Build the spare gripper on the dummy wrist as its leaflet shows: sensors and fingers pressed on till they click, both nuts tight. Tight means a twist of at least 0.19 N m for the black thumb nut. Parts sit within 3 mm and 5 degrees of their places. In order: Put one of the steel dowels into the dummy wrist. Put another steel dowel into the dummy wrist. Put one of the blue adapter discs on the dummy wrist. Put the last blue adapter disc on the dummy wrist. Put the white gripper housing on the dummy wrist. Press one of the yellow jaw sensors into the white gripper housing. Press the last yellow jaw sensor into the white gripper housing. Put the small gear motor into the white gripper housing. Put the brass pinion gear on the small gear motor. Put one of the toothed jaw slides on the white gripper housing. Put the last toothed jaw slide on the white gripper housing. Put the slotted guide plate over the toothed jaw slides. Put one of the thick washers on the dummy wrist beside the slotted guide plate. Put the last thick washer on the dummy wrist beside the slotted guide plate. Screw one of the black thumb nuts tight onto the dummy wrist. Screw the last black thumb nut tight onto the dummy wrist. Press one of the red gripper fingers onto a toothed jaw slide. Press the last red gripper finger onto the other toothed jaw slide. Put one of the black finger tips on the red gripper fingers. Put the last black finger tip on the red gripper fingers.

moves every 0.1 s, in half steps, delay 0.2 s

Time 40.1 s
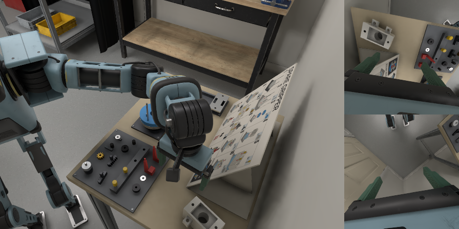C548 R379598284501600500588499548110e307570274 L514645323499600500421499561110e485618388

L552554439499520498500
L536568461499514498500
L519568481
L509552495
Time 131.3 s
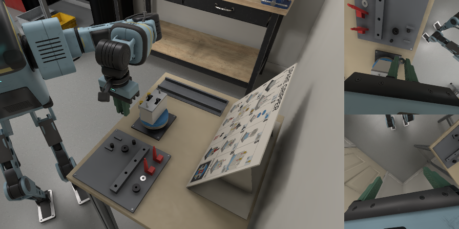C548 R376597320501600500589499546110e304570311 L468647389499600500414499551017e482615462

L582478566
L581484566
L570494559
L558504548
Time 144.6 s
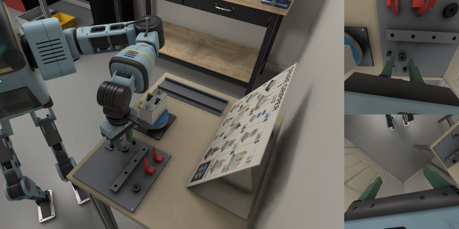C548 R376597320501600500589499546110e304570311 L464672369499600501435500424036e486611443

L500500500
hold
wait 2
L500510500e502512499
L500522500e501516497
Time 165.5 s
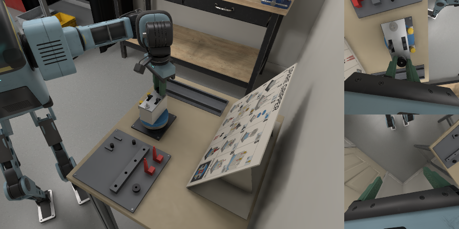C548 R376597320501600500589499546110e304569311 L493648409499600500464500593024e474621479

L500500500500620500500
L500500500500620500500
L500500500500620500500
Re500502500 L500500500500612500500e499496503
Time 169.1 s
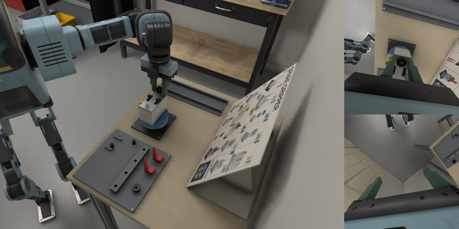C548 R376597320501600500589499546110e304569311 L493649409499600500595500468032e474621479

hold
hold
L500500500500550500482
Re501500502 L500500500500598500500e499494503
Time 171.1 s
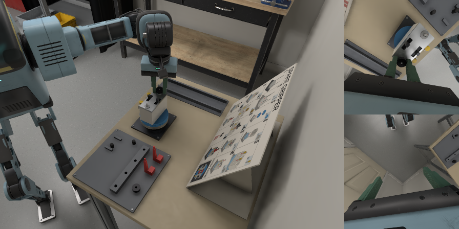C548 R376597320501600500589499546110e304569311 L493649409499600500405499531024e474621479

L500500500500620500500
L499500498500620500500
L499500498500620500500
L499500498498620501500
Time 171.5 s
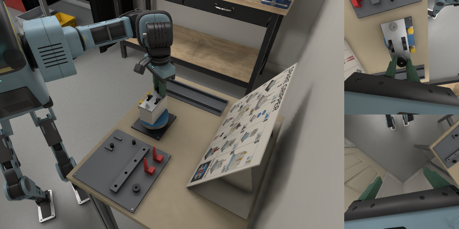C548 R376597320501600500589499546110e304569311 L493649409499600500464500593024e474621479

L500500500498620501500
L500500500500618500500e501498502
L500500500500618500500
L500500500500612500500
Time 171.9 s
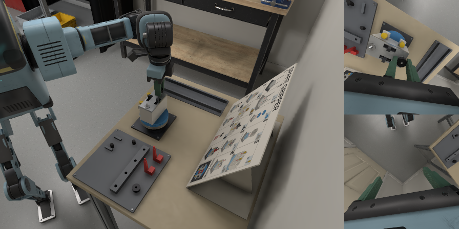C548 R376597320501600500589499546110e304569311 L493649409499600500550501587024e474622479

L500500500500572500500
hold
hold
hold
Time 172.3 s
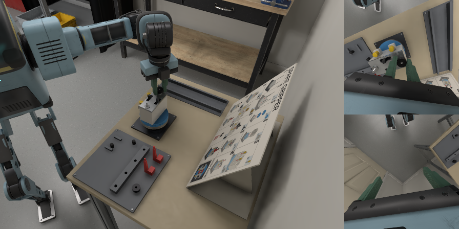C548 R376597320501600500589499546110e304569311 L493649409499600500592501539024e474622479

L500500500500452500510
Re501500502 L500500500500402500508e499496503
L500500500500382500500
L500500500500380500500
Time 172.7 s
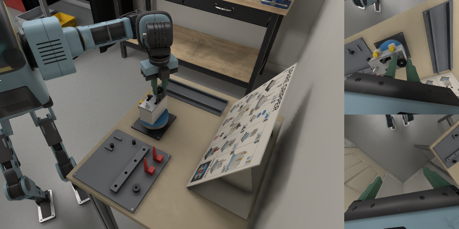C548 R376597320501600500589499546110e304569311 L493649409499600500580501560034e474621479

L500500500500380500500
L500502500500380500500
Re498500501 L500500500500380500500e499494503
Re503506497 L500500500500382500500
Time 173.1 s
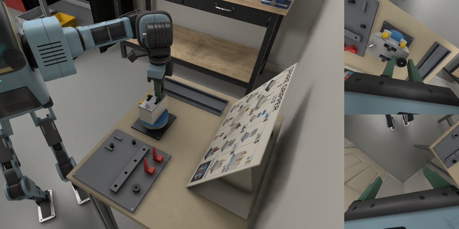C548 R376597320501600500589499546110e304569311 L493649409499600500504500600032e474622479

L500500500500382500500
L499498498499380498500
L500500500500380500500
L500500500500380500500
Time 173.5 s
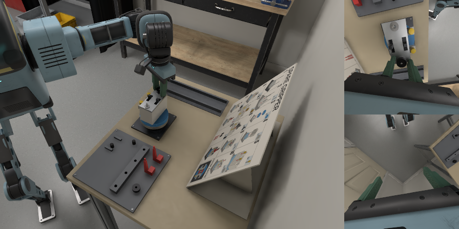C548 R376597320501600500589499546110e304570311 L493649409499600500426499567032e474621479

L500500500500380500500e501498502
L500500500500382500500
L500500500500382500500
L500500500500380500500
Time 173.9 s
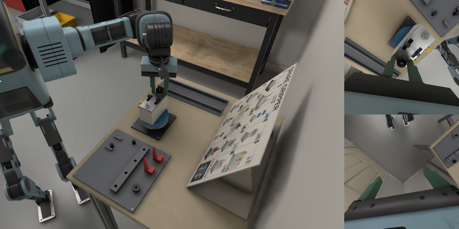C548 R376597320501600500589499546110e304569311 L493649409499600500401499484032e474621479

Re501500502 L500500500500380500500e499494503
L500500500500380500500
L498500501500380500500
L500498500500380500500
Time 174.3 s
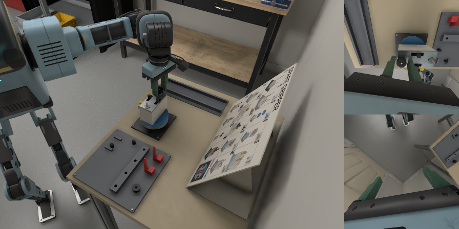C548 R376597320501600500589499546110e304569311 L493649409499600499449499414032e473620479

L500500500500382500500
L500500500500382500500
L500500500500380500500e498496501
L500502500500380500500
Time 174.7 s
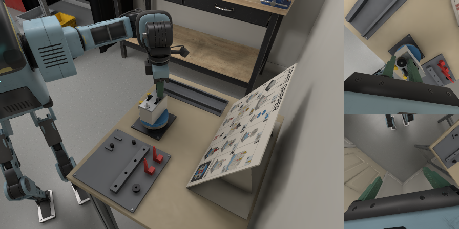C548 R376597320501600500589499546110e304569311 L493649409499600499534499406032e473621479

L500502500500380500500
L500500500501388502500
L500498500500430500500
L500500500500474500500
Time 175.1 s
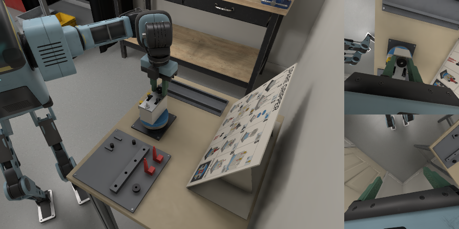C548 R376597320501600500589499546110e304569311 L493649409499600499594500467032e473621479

hold
hold
L500500500500544500482
Re501500502 L500500500500588500500e498494501
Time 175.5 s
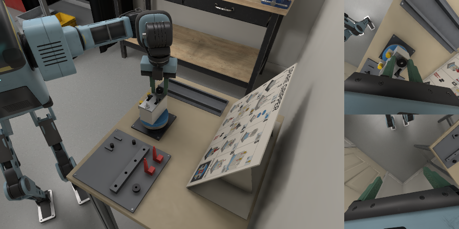C548 R376597320501600500589499546110e304569311 L493649409499600499599501488032e473621479

L500500500500606500500
L500500500500608500500
L500500500500608500500
L500500500500606500500
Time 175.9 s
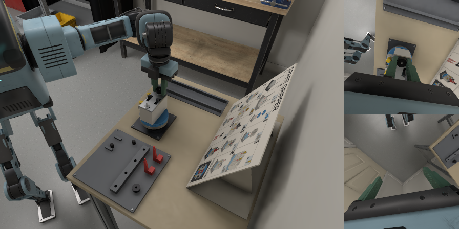C548 R376597320501600500589499546110e304569311 L493649409499600499574500433024e473620479

L500500500500606500500
L500500500500608500500
Re500502500 L500500500500608500500e499496503
L500500500500606500500
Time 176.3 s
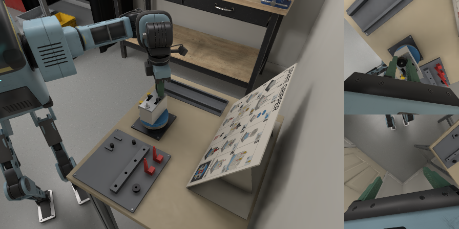C548 R376597320501600500589499546110e304569311 L493649409499600499505499400024e474621479

L500500500500606500500
L500500500500608500500
L500500500500608500500
L500500500500606500500
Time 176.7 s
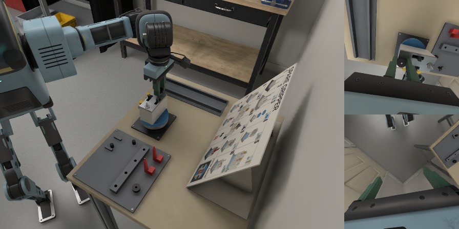C548 R376597320501600500589499546110e304569311 L493649409499600500432499427024e473621479

L500500500500606500500e501498502
L500500500500608500500
L500500500500608500500
L500500500500600500500
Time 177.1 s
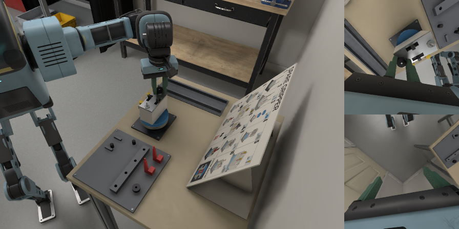C548 R376597320501600500589499546110e304569311 L493649409499600500400499497024e474621479

L500500500498564501500
hold
L500500500500504500500
hold
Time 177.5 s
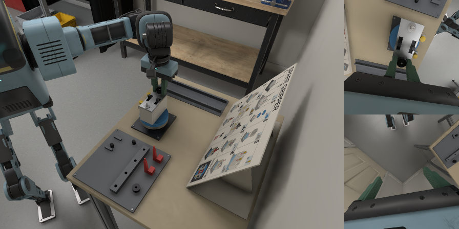C548 R376597320501600500589499546110e304569311 L493649409499600499414499552024e473622479

L500500500500510500500
L500500500500550500500
Re501500502 L500500500500584500500e499494503
L500500500500566500500
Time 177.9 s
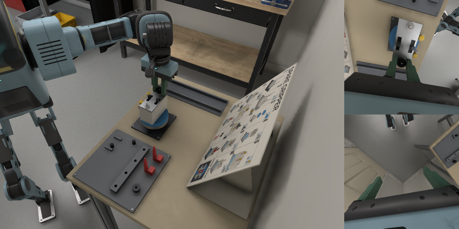C548 R376597320501600500589499546110e304569311 L493649409499600499418500557024e474622479

hold
L499500498500506500500
hold
L500500500500508500500
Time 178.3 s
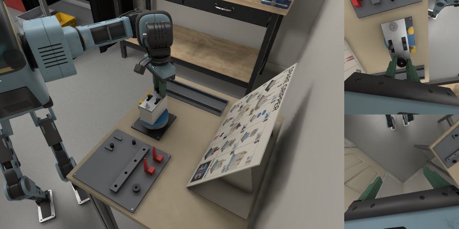C548 R376597320501600500589499546110e304569311 L493649409499600499444500583024e473621479

L500500500500548500500
L500500500500584500500
L500500500500566500500
hold
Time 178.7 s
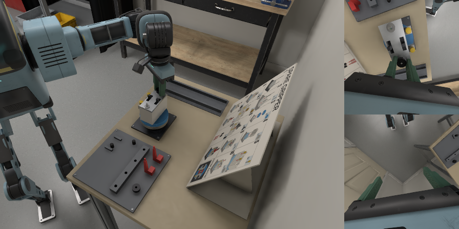C548 R376597320501600500589499546110e304569311 L493649409499600499465500594024e473621479

L500500500500506500500
hold
L500500500500510500500
L500500500500550500500
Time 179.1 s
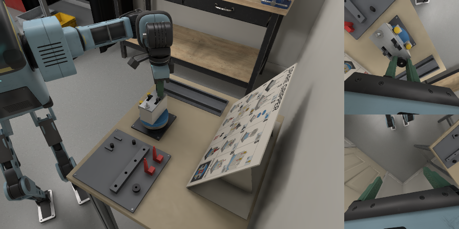C548 R376597320501600500589499546110e304569311 L493649409499600499485500599024e473621479

L500500500500584500500
L500500500500566500500
hold
L500500500500506500500
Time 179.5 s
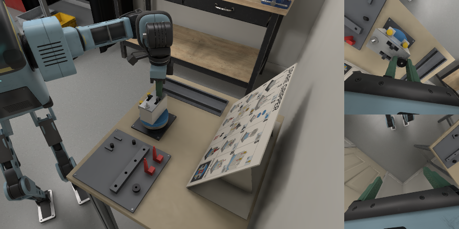C548 R376597320501600500589499546110e304569311 L493649409499600499523501597024e474622479

hold
L500500500500502500510
L500500500500502500509
hold
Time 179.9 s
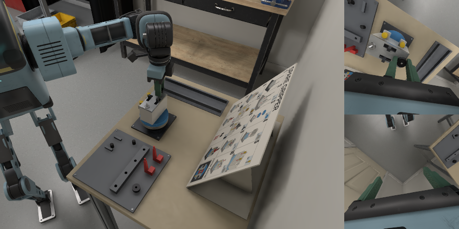C548 R376597320501600500589499546110e304569311 L493649409499600499528501596029e474622479

hold
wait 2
L500486500500500500503
L498474494500496500500
L495468472500476500500
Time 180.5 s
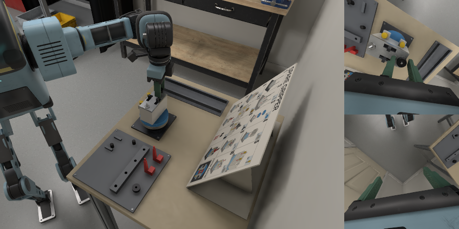C548 R376597320501600500589499546110e304569311 L493649409499600500528501596033e474622479

L488474445500452500500
L485484423500432500500
L481496409500420500500
L481502403500416500500
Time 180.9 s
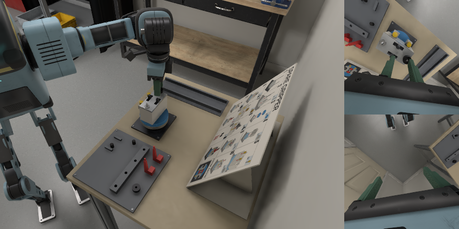C548 R376597320501600500589499546110e304569311 L492643401499600499504501600036e479618469

L479504404500414500500
L480504406500414500500
L482504405499414498500e516480419
L481504403497414499500e510476415
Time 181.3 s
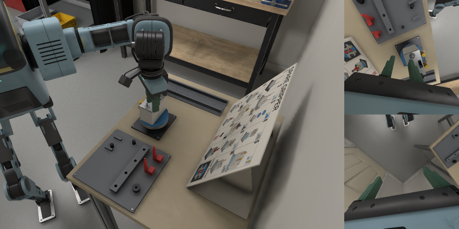C548 R376597320501600500589499546110e304569311 L487643381499600501445499584036e484612452

Re503508495 L479508404498414501500
L480512406500414500500
L482522405499414498500
L482532405497414499500
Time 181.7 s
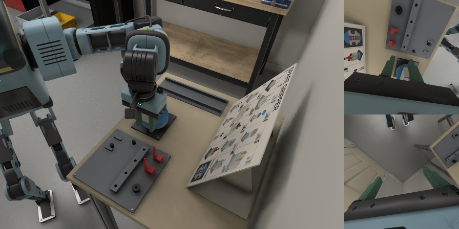C548 R376597320501600500589499546110e304570311 L483645361499600500406499534036e486607433

L482548407497418499500e490504417
L484570419500428500500
L487586435500440500500
L493586460497462499500
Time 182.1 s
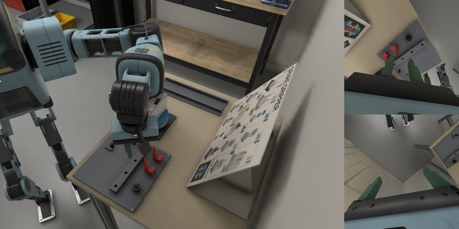C548 R376597320501600500589499546110e304570311 L479653341500600500403500474036e483607415

L496576480497482499500
L498554494
L502532499e502500499
L503514501
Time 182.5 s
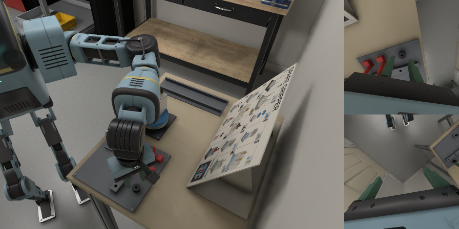C548 R376597320501600500589499546110e304570311 L477670333500600500413500451036e482612410

hold
hold
L500500500500498500500
hold
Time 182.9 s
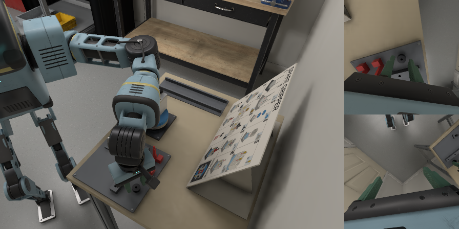C548 R376597320501600500589499546110e304570311 L477673333500600500413500451036e482611410

L500500500500500500500
hold
L500510500
L500520500
L500522500
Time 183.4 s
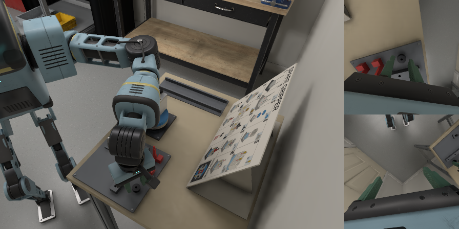C548 R376597320501600500589499546110e304570311 L477673333500600500413500451036e482611410

L500516500
hold
L500502500
hold
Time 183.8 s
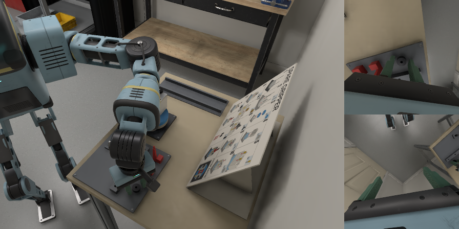C548 R376597320501600500589499546110e304570311 L477677333500600500413500451036e482612410

hold
L500500500500500500478
hold
hold
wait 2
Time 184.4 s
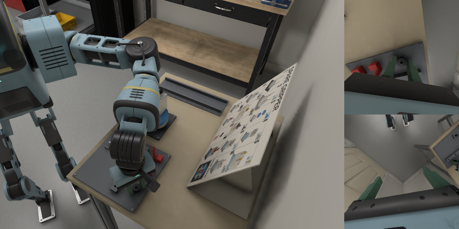C548 R376597320501600500589499546110e304570311 L477677333500600500413500451024e482612410

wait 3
L500484500
L501464502500496500500
L501440510498488501500e502482514
L502422525501476502500e504476524
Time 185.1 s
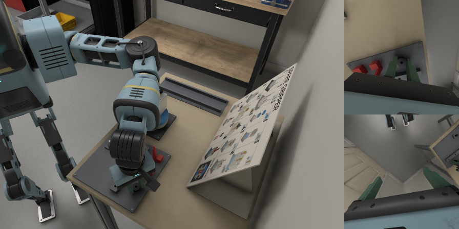C548 R376597320501600500589499546110e304570311 L477674333500600500413500450024e482611410

L504414545501452502500e506468544
L507418565500430500500e508470565
L506434578500418500500e509482573
L507448580503414501500e507492573
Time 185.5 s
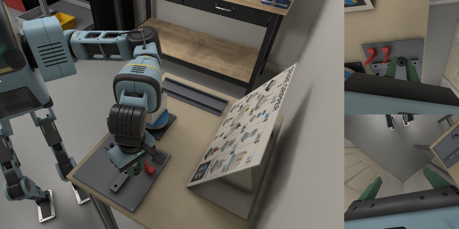C548 R376597320501600500589499546110e304570311 L478656342499600499435499424024e484605420

L507462580503412501500e505498572
L507470580503412501500e503506573
L508476582501412502500
L507478580501412502500
